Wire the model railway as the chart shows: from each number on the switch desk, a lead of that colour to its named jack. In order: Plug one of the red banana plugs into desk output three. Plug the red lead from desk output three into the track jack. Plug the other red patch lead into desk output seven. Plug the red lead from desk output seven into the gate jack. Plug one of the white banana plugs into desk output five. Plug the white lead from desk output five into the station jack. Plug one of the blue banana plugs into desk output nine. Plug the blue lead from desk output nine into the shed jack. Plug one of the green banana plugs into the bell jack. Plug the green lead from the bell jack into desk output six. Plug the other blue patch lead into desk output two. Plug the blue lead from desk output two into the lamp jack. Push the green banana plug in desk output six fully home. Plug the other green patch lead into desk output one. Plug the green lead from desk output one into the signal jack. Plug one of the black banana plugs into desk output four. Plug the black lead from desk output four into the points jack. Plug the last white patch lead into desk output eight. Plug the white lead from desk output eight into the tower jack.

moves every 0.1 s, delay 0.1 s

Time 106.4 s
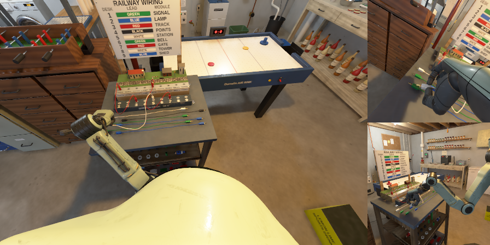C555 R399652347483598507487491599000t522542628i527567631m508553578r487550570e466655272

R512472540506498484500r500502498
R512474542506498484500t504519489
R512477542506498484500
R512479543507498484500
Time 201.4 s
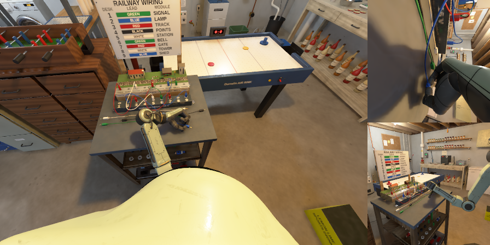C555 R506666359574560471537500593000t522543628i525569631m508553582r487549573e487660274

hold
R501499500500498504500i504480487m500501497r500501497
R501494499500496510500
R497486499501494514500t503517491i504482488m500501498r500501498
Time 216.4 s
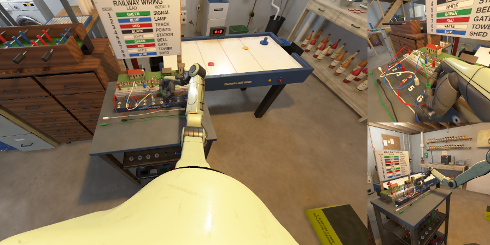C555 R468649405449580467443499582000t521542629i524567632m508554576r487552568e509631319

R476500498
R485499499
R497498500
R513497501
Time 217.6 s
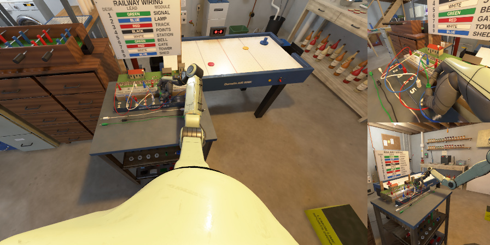C555 R465650405450580467443498582000t521542629i524567632m508554576r487552568e508631319

R499506499
R500505500
R501506500
R501506500
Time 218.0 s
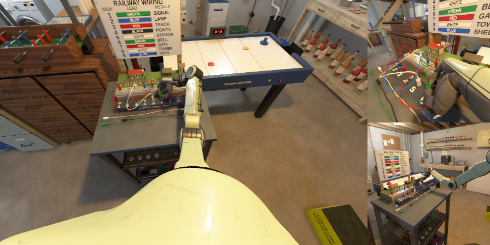C555 R465652405450580467443498582000t521542629i524567632m508554576r487552568e508632319

R500505500
hold
hold
R500506499
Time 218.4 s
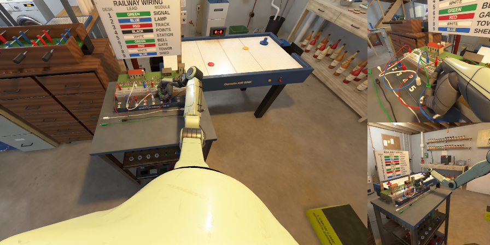C555 R465653406449580467443498582000t522542629i524567632m508554576r487552568e508632319

R499508499
R499508499
R499510498
R499513498
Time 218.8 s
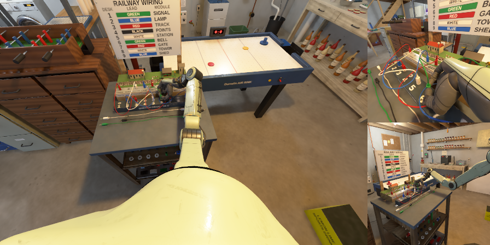C555 R464654406449580467443498582000t522542629i524567632m508554576r487552568e508632319

R500515499
R499515499
R497514498
hold
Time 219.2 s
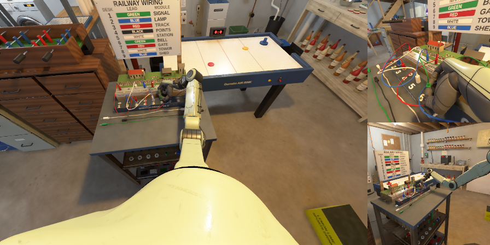C555 R464656406449580468443497582000t522542629i525567631m508554576r487552568e508633319

hold
R499507499
R500501500
R500498500
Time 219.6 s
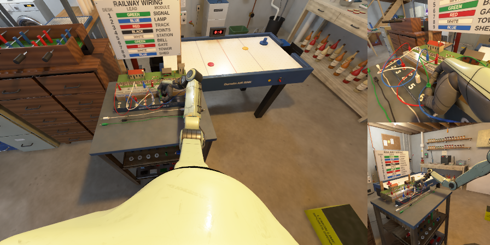C555 R464656406450580468443498582000t522542629i525567631m508554576r487552568e508633319

R500497499
R500496499
R500497500
hold
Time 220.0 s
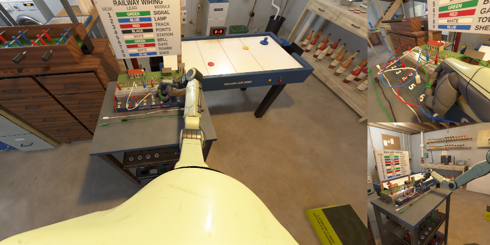C555 R465655405450580467443499582000t521542629i524567632m508554576r487552568e508633318

hold
hold
hold
R500505500
R500510500
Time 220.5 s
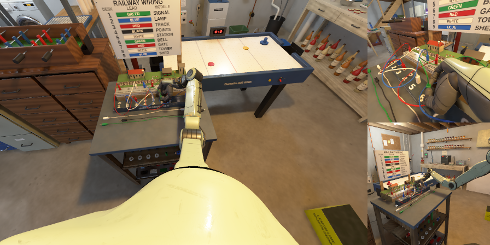C555 R465655405450580467443499582000t521542629i524567632m508554576r487552568e508633318

R500509500
R500506500i505478486
Rt502516491i503485490m500499503r500498502
Rt501504497i501499496m500498508r500497508
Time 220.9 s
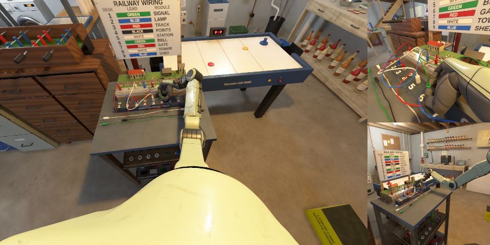C555 R465656406449580467443498582000t522542629i524567632m508554576r487552568e508633319

Rt500495500i498509499m500499508r500498507
Rt499493500i497510499m500500507r500498508
R500503500t499492502i497510501m500500507r500499508
Rt500496500i500503500r500500507
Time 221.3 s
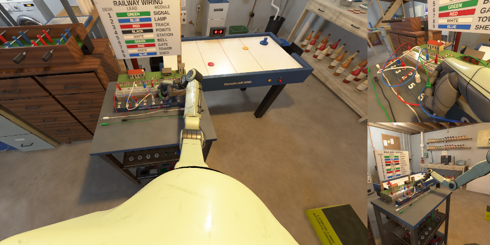C555 R465656406450580467444498582006t522538628i524575630m508552584r487549575e508633318

Rt500499500r500501505
R500500502t500501500
R503492505500502499500t500501500i500499500
R506482507501504497500
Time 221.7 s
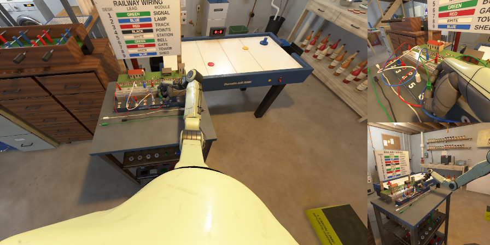C555 R465656405449580468444498583011t522535629i524578630m508552590r487547582e508633318

R502468503502505496500r500502501
R493458496502506496500r500501499
R479460488502506497500r500500497
R469467482502505497500
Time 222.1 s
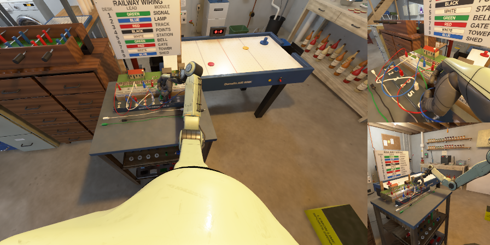C555 R465643406451583475451498587010t522536629i524577630m508552590r487549582e506633317

R462476478502505497500
R459483476502505497500
R458489475502505497500
R457493474501506497500
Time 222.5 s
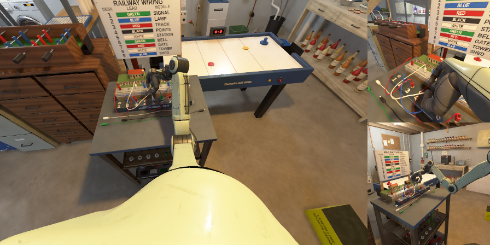C555 R449632397453587482459497591010t522536629i524577630m508552590r487549580e497637313

R457497474502506497500
R457501474502505497500
R457505474502505497500
R457508475502506496500
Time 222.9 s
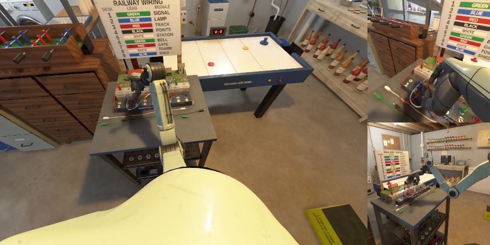C555 R430630386456589489468496595010t522536629i524577630m508552590r487549580e485643306

R458513475502506496500
R459516475502505497500
R461520476502505497500
R463524478502506497500
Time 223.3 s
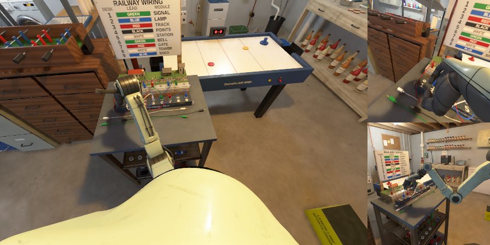C555 R411636375461592496476494597010t522536629i524577630m508552590r487549580e474647295

R466530480503506497500
R471535482503506497500
R480536487503506497500
R489534493502505497500
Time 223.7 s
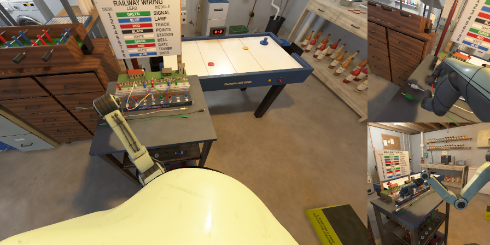C555 R396649367465594503485491599010t522536629i524577630m508552590r487549580e468652283

R495521497501503498500
hold
hold
R501500500
